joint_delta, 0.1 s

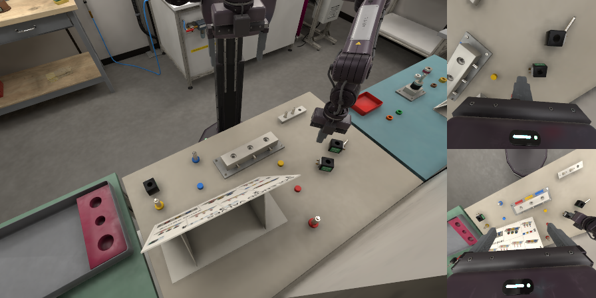R joints 142 15 -122 83 -84 51 146, 503 -101 1300, 0 0 -100, 0 100 0, 110. L joints 96 27 -114 69 -72 12 102, 586 198 992, 0 0 -100, 52 86 0, 0. Torso joints 835. Base. Camera 1006 -223 1620, -58 9 -81, 18 98 -2

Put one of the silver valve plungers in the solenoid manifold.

L500508499505502499492500
